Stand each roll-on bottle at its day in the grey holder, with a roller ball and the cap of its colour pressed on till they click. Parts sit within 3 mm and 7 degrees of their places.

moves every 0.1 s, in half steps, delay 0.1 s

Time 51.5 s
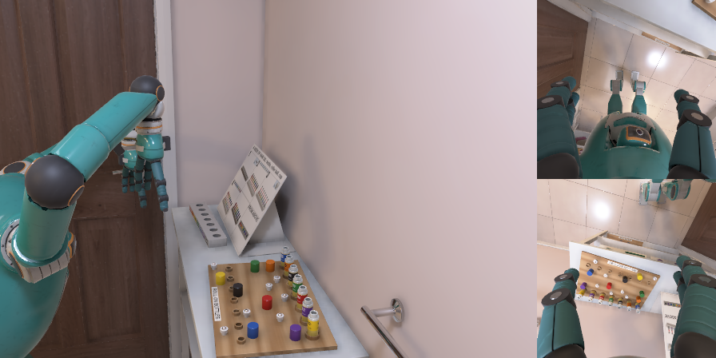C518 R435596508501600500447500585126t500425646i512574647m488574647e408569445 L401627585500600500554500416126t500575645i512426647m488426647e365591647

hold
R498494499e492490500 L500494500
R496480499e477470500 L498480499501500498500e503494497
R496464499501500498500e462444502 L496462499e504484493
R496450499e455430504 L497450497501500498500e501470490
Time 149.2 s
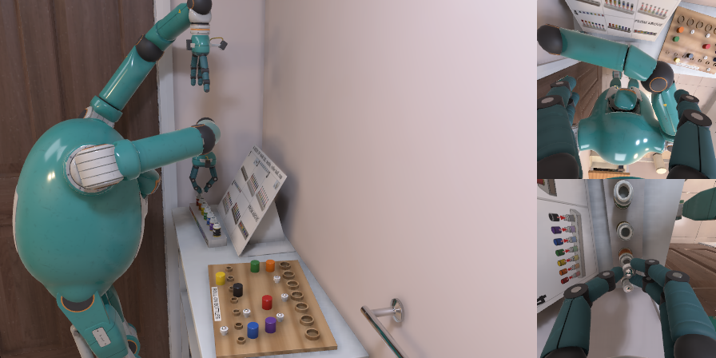C518 R442652674494600498406494467007t500488645i512513647m488510646e448587601 L447548623500600500534500406126t500575645i512426647m488426647e398525668

hold
hold
R500512502t500512495i500488495m500494498
R500526502t500511495
R500528502
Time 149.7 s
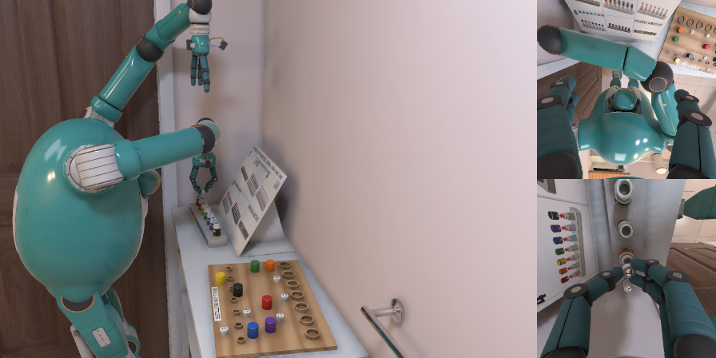C518 R442653674494600498406494467007t500488645i512513647m488511646e448588601 L447548623500600500534500406126t500575645i512426647m488426647e398525668

R502522500m500494497
R502520500
R500518500
R500514500
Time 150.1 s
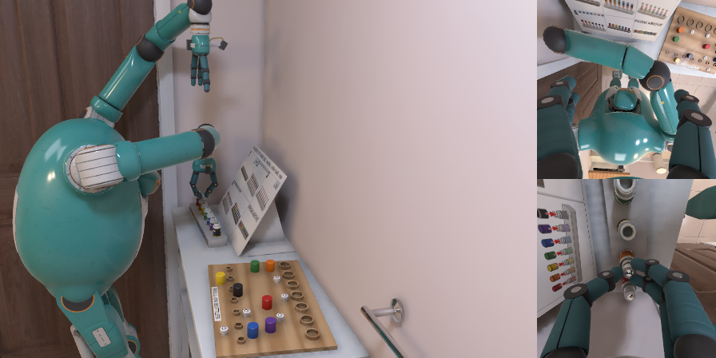C518 R442658674494600498406494467007t500488645i512513647m488510646e448591602 L447548623500600500534500406126t500575645i512426647m488426647e398525668

R500512500t500513494i500486494
Rt500514494i500485494m500492497
Rt500516492i500483493m500490496
hold
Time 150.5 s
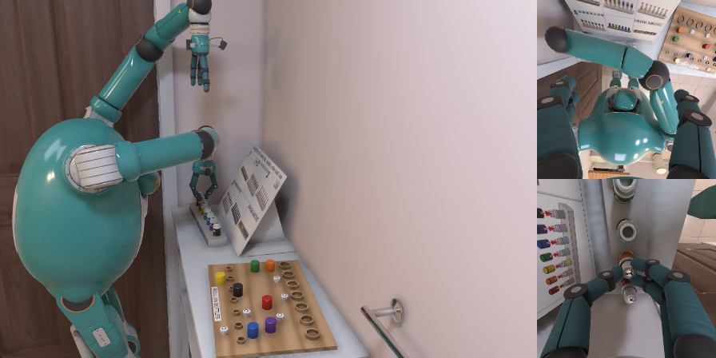C518 R442659674494600498406494467007t500488644i512513646m488511646e448592602 L447548623500600500534500406126t500575645i512426647m488426647e398525668

Ri500484493
Rt500512494i500488495m500492497
R500506500t500504498i500496498m500497499
R500502500t500499500i500501500m500501500
R500500500t500498500i500502500m500502500
Rt500497500i500503500m500503500
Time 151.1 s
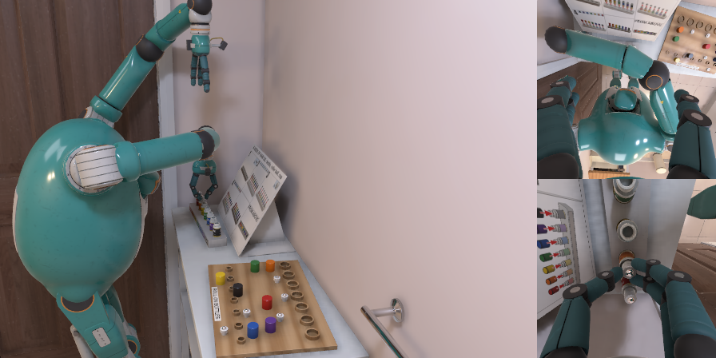C518 R442659674494600498406494467009t500487644i512514646m488511646e448592602 L447548623500600500534500406126t500575645i512426647m488426647e398525668

R500498500t500496500i500503500m500505500
R500494498t500493501i500505500m500509501
R503480494
R508470487
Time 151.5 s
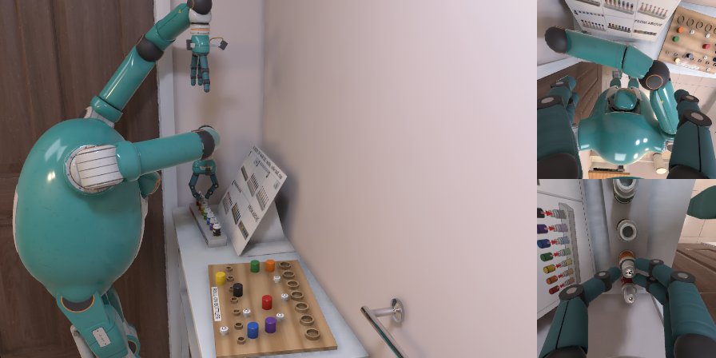C518 R442658674494600498406494467021t500481645i512520646m488518646e449590601 L447548623500600500534500406126t500575645i512426647m488426647e398525668

R519470454t500498500i500501500
R532480417498502500500
R545490392498506502500t500499500
R548496381500506502500
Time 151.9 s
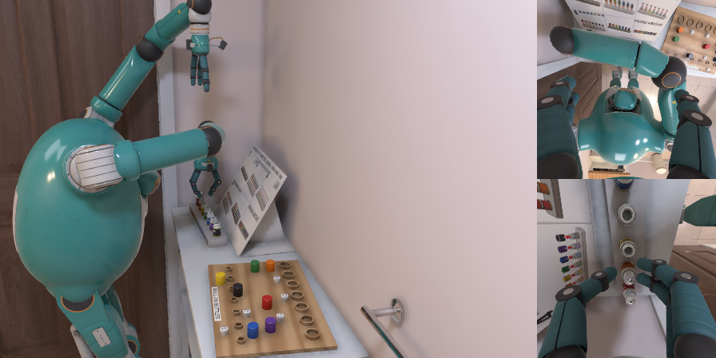C518 R447653662495600498405494468026t500478645i512521646m488521646e460586587 L447548623500600500534500406126t500575645i512426647m488426647e398525668

R550500377500506502500
R548502379498506502500
R548502379498506502500
R548500381498508500500
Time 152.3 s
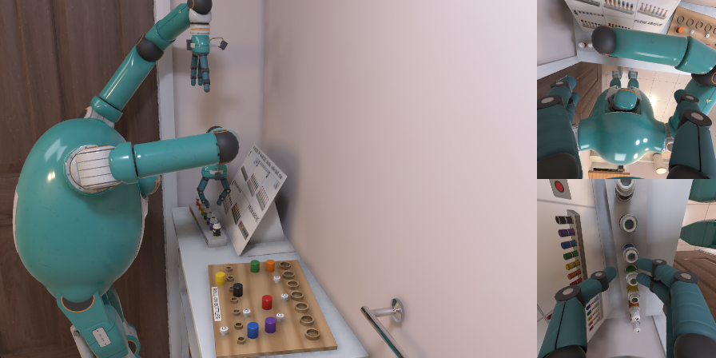C518 R456653639494600499404494472026t500478645i512521646m488521646e470584567 L447548623500600500534500406126t500575645i512426647m488426647e398525668

R548500379498508500500
R548500381500508502500
R550502381500508502500e494490380
R550502381498508500500
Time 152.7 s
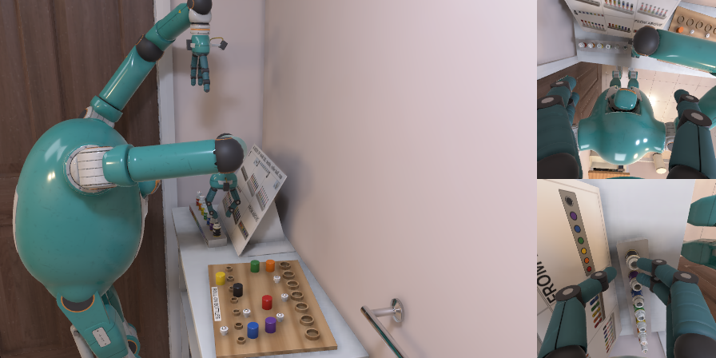C518 R467653613494600499403494478026t500478645i512521646m488521646e473583541 L447548623500600500534500406126t500575645i512426647m488426647e398525668

R548500383498506500500
R550500383498506502500
R559500388500508500500
R569500391500508500500
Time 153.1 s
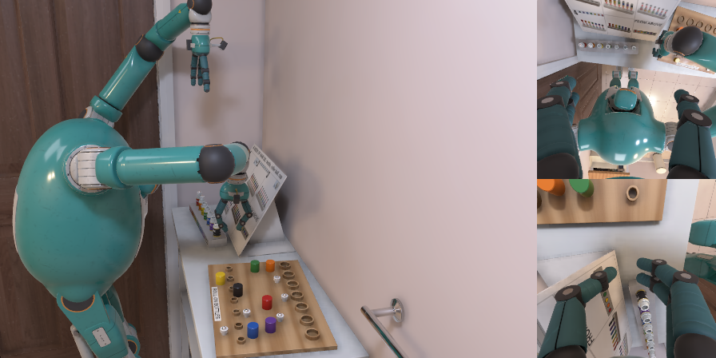C518 R479653584494600499402493484026t500478645i512521646m488521646e466581511 L447548623500600500534500406126t500575645i512426647m488426647e398525668

R578502398498508500500
R585502407498506500500e477496457
R590510414500506500500e485500474
R590518420500506500500
